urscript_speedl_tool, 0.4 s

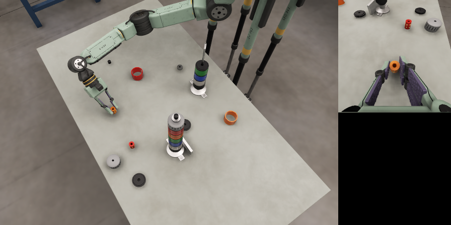R -278 1078 573, 51 71 -49, -69 0 -72, 23. Base. Camera 1117, -1 89 45, 100 1 0

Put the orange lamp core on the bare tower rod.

speedl(in_tool([0.163, -0.108, -0.059, 0.00, 0.00, 0.00]), a=5)
rq_move(218)
set_base([0.000, 0.000, 0.000])
